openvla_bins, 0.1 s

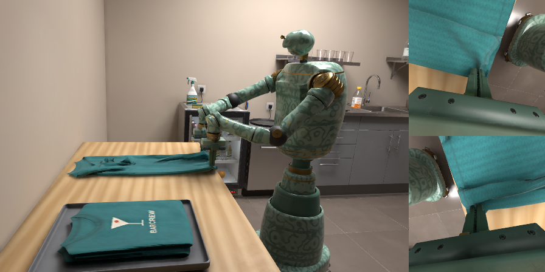R -8 81 1648, -5 97 24, -98 0 -22, 2. L 36 131 1453, -6 97 24, 97 1 23, 2. Base. Camera 523, 5 -97 -24

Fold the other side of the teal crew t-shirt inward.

127 133 129 128 128 128 6 127 133 129 128 128 128 5 128 128 128
